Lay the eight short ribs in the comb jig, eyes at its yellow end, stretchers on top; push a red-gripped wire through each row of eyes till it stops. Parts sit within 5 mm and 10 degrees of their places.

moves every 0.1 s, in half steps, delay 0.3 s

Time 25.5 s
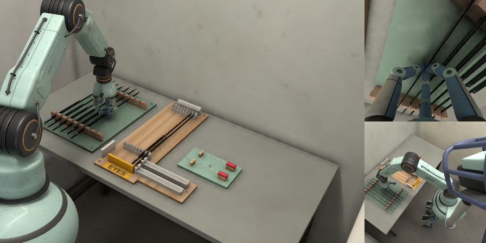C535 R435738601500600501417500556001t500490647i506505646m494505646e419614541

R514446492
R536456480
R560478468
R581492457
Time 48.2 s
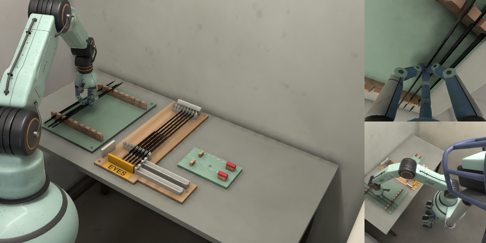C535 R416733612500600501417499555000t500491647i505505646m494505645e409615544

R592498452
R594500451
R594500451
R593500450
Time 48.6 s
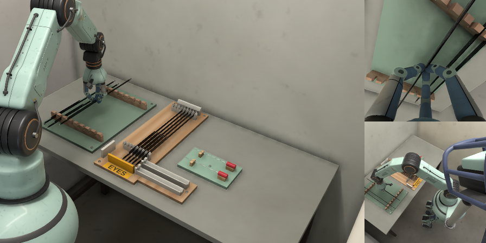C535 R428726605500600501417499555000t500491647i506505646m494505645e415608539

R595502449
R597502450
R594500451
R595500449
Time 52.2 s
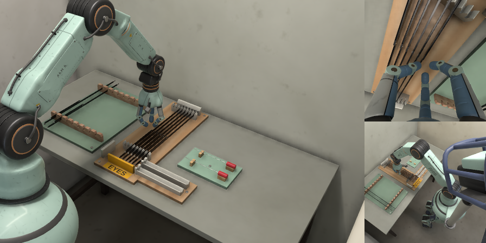C535 R480730578500600501417499556020t500482646i516509646m484509647e442608527

R404498553
R403498554
R406500553
R406500553
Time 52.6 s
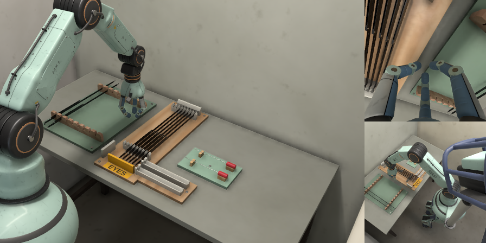C535 R461728588500600501417500556020t500482646i516509646m484509647e433606531

R404500553
R404498553
R406498553
R409498552
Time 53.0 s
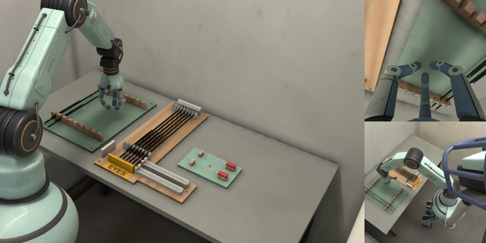C535 R440728600500600500417500556020t500482646i516509646m484509647e422608536

R412502549
R431508539
R450520528
R473532515
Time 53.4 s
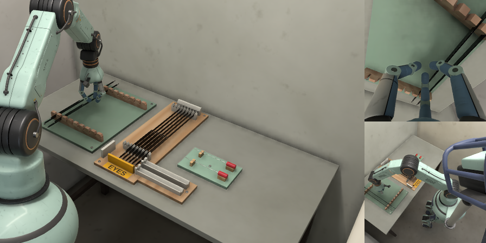C535 R419727612500600500417500556020t500482646i516509646m484509647e412612542

R489540506
R497540501
R500532500
R500518500
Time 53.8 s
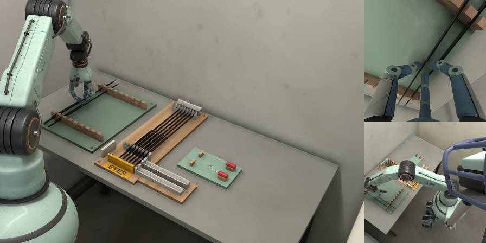C535 R410732617500600500417500556020t500482646i516509646m484509647e406618546

hold
hold
hold
Rt500504500i496498500m505498500
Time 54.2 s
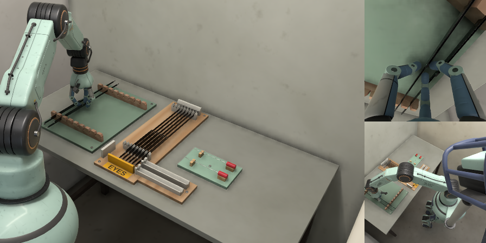C535 R409738617500600501417499556020t500482646i516509646m484509647e406622548

hold
Rt500504500i496497500m505497500
Rt500504500i496497500m505497500
Rt500504500i496497500m505497500
Rt500505500i495498500m505497500
Rt500499500i495497500m500499499
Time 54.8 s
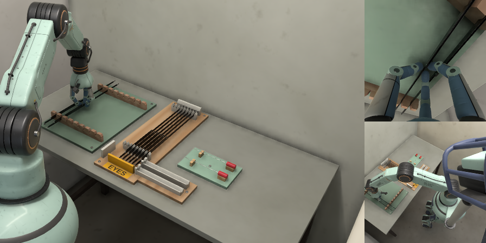C535 R410738617500600501417499556011t500486646i512507647m489506647e406622548

Ri495497500
Rt500504498i496497497m505496497
Rt500511495i491494493m513492493
Rt500517492i485491488m519489488
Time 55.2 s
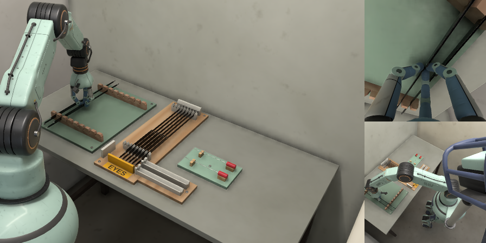C535 R409738617500600501417499556006t500487647i508505648m492505647e406622548

Rt500517491i483489487m519488487
R500494500m517488488
R500484500i483489487m518488487
R503468499
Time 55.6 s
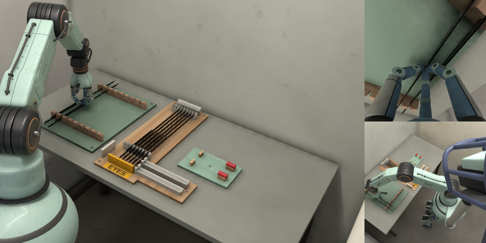C535 R410738617500600501417499556001t500490646i506505646m495504646e406622548

R505452498
R519452490
R538462479
R560480468
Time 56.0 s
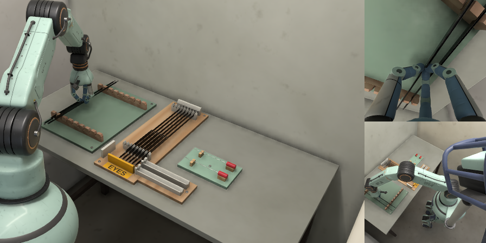C535 R410733617500600501417499556000t500490646i506504646m495504646e406620547

R577492457
R585500452
R590500451
R588500451
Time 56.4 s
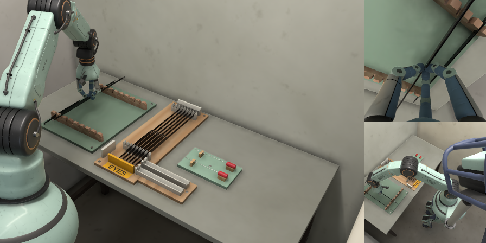C535 R420726612500600501417499556000t500490646i506504646m495504646e410613542

R590500451
R585502452
R585502452
R588500451
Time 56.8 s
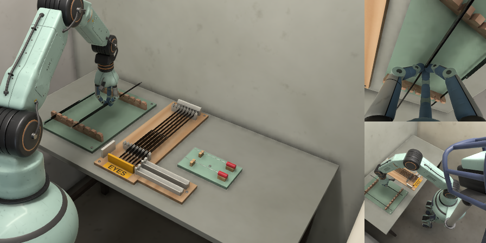C535 R439726601499600501417499556000t500490646i506504646m495504646e420608537

R588500451
R587500453
R585500454
R576506459
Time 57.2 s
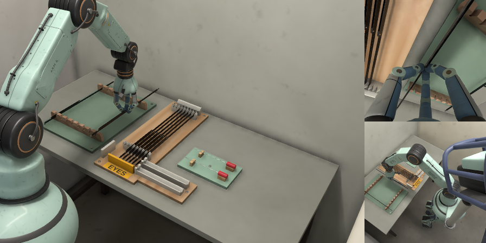C535 R459727590499600501417499556000t500490646i506504646m495504646e429606532

R561512466
R538518479
R516520491
R505518498
